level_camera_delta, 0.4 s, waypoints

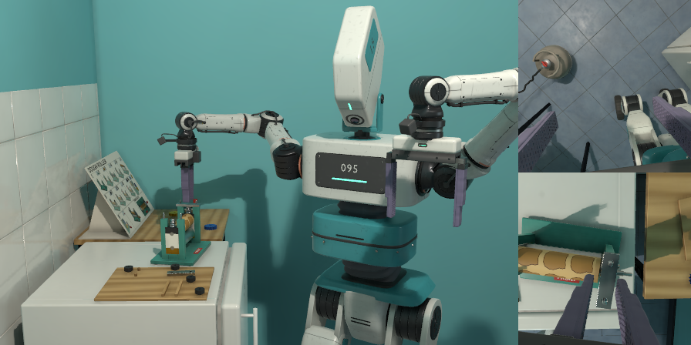R -246 431 1866, -1 100 0, 18 0 98, 30. L 340 308 1144, 0 100 0, -83 0 55, 128. Base. Camera 607, 0 18 98, 100 1 0

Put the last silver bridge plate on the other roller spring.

R509476356500483499508 L500500500 B500500500
